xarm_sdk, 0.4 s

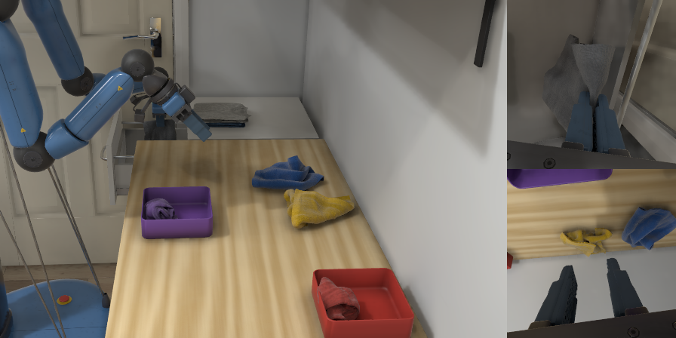R 528 -197 1007, 67 -1 -74, -6 100 -6, 36. L 410 592 727, 1 44 -90, 2 90 44, 7. Base. Camera 453 -1630 1590, 13 89 -43, 99 -12 3
right.set_servo_cartesian([527.7, -196.8, 1007.4, -175.4, 42.2, -173.7])
right.set_gripper_position(329)
left.set_servo_cartesian([409.7, 592.5, 727.0, 154.0, 0.2, 178.8])
left.set_gripper_position(65)
base.move(0.0, 0.0, 0.0)

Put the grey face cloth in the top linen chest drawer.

right.set_servo_cartesian([527.7, -196.9, 1007.4, -175.4, 42.2, -173.7])
left.set_servo_cartesian([409.7, 588.5, 699.4, 150.9, 0.0, 178.8])
left.set_gripper_position(36)
base.move(-0.1, 0.0, 0.0)
